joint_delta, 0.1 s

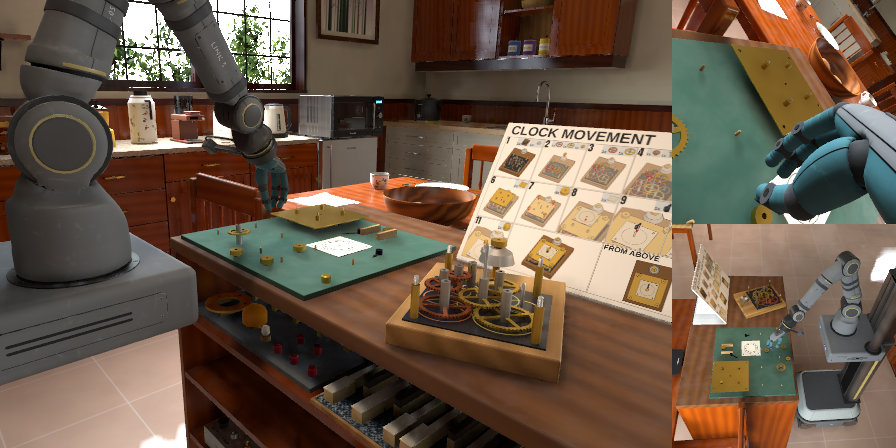R joints 11 12 26 131 9 -1 -17, 454 130 105, 4 2 -100, 93 36 5, 14, tips 13 26 104, 20 53 105, 5 53 105. Torso joints 590. Base. Camera -98 -657 323, 65 71 -26, 74 -67 1

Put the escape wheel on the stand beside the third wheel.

R303504407497537492499501t499499500i500500500m500500500 B500500500
